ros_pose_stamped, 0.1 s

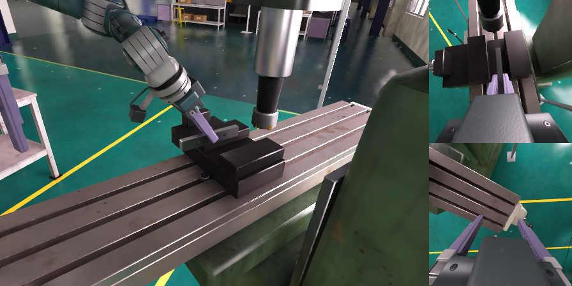R 348 23 1317, 0 0 -100, 0 -100 0, 80. L 439 383 1217, 24 52 -82, 91 -42 0, 11. Camera 705 -55 1502, -43 74 -51, 85 53 5
right_pose: {position: {x: 0.3480, y: 0.0230, z: 1.3173}, orientation: {x: 1.000, y: 0.000, z: 0.000, w: 0.000}}
right_gripper: {position: 0.0800}
left_pose: {position: {x: 0.4386, y: 0.3832, z: 1.2173}, orientation: {x: -0.803, y: -0.515, z: -0.252, w: 0.161}}
left_gripper: {position: 0.0112}

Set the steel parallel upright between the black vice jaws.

right_pose: {position: {x: 0.3482, y: 0.0231, z: 1.3172}, orientation: {x: 1.000, y: 0.000, z: 0.000, w: 0.000}}
left_pose: {position: {x: 0.4390, y: 0.3885, z: 1.2173}, orientation: {x: -0.790, y: -0.536, z: -0.248, w: 0.167}}
left_gripper: {position: 0.0005}
